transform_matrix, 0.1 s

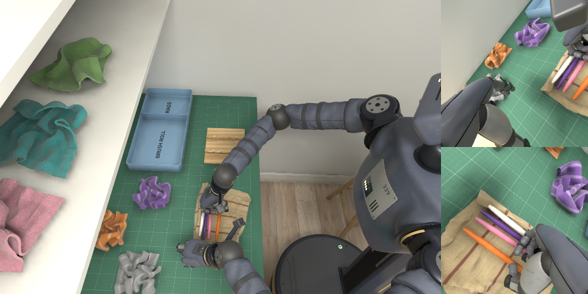R 541 -87 797, -40 2 -92, 92 -3 -40, 6, tips 17 31 107, 18 60 106, 6 43 74, -10 41 66, -21 39 60. L 591 110 876, 0 0 -100, -91 42 0, 96, tips 15 12 123, 24 -106 124, 7 -106 125, -10 -40 66, -21 -39 60. Base. Camera 513 447 1840, 3 -63 -78, -100 -4 0
right matrix: 0.036 0.917 -0.398 0.541 0.999 -0.031 0.019 -0.087 0.005 -0.399 -0.917 0.797; gripper: 0.006; thumb: 0.017 0.031 0.107; index: 0.018 0.060 0.106; middle: 0.006 0.043 0.074; ring: -0.010 0.041 0.066; little: -0.021 0.039 0.060
left matrix: -0.421 -0.907 0.000 0.591 -0.907 0.421 0.000 0.110 0.001 0.000 -1.000 0.876; gripper: 0.096; thumb: 0.015 0.012 0.123; index: 0.024 -0.106 0.124; middle: 0.007 -0.106 0.125; ring: -0.010 -0.040 0.066; little: -0.021 -0.039 0.060
base: 0.000 0.000 0.000

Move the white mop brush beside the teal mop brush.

right matrix: 0.036 0.907 -0.420 0.540 0.999 -0.033 0.014 -0.089 -0.001 -0.420 -0.907 0.786; gripper: 0.010; thumb: 0.018 0.030 0.106; index: 0.016 0.068 0.111; ring: -0.010 0.040 0.065
left matrix: -0.421 -0.907 -0.002 0.592 -0.907 0.421 0.000 0.109 0.001 0.002 -1.000 0.875; index: 0.024 -0.105 0.124; middle: 0.007 -0.106 0.126; little: -0.021 -0.039 0.059
